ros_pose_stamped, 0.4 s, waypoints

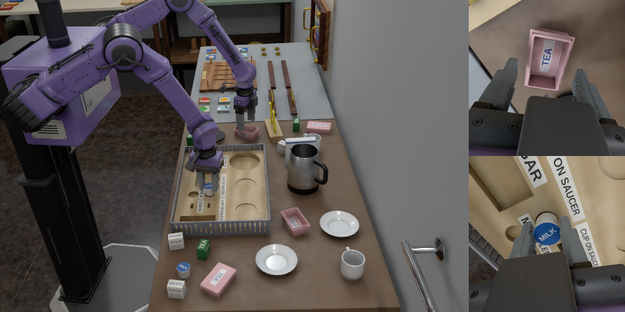R 467 -64 63, 0 0 -100, 99 -11 0, 34. L 527 347 62, 0 0 -100, -36 -93 0, 72. Base. Camera 769 -1174 937, -16 82 -56, 99 16 -5
right_pose: {position: {x: 0.4667, y: -0.0643, z: 0.0635}, orientation: {x: -0.746, y: -0.666, z: -0.002, w: 0.001}}
right_gripper: {position: 0.0340}
left_pose: {position: {x: 0.5267, y: 0.3474, z: 0.0621}, orientation: {x: -0.983, y: 0.183, z: 0.001, w: 0.001}}
left_gripper: {position: 0.0720}
base: {forward: 0.0000, left: 0.0000, turn_left: 0.000}

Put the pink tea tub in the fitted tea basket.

right_pose: {position: {x: 0.4670, y: -0.0632, z: 0.0500}, orientation: {x: -0.746, y: -0.666, z: -0.002, w: 0.000}}
right_gripper: {position: 0.0324}
left_pose: {position: {x: 0.5266, y: 0.3477, z: 0.0314}, orientation: {x: -0.983, y: 0.183, z: 0.001, w: 0.001}}
